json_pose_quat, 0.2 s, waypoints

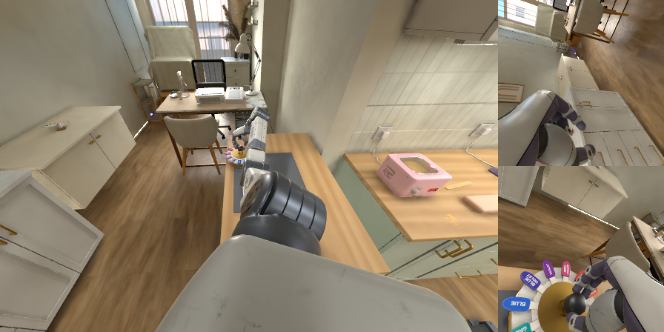R 344 -791 100, 0 0 -100, 99 -16 0, 25, tips 15 25 124, 24 66 125, 6 65 125, -10 42 56, -22 42 51. L 480 339 324, 55 15 -82, -35 93 -6, 12, tips 15 -28 125, 16 -66 126, 7 -43 74, -10 -40 66, -22 -39 59. Base. Head -73 42. Camera 75 -80 640, 22 -71 -67, -96 -29 0
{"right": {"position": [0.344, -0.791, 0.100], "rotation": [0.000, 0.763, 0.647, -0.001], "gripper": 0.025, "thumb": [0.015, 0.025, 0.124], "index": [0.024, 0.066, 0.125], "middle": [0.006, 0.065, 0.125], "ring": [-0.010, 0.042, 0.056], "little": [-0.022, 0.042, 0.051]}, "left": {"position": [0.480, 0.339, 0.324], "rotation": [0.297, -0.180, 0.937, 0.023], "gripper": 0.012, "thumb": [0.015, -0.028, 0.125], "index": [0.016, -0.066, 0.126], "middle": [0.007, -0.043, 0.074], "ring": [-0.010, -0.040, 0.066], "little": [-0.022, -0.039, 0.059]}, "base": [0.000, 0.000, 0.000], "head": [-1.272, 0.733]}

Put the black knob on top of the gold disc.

{"right": {"position": [0.344, -0.790, 0.097], "gripper": 0.011, "thumb": [0.015, 0.037, 0.122], "index": [0.023, 0.061, 0.124], "middle": [0.006, 0.059, 0.123], "ring": [-0.011, 0.042, 0.056]}, "left": {"rotation": [0.298, -0.183, 0.937, 0.026], "thumb": [0.015, -0.027, 0.125], "index": [0.015, -0.067, 0.126], "ring": [-0.010, -0.040, 0.065], "little": [-0.021, -0.039, 0.059]}, "base": [0.001, 0.000, 0.000], "head": [-1.269, 0.733]}
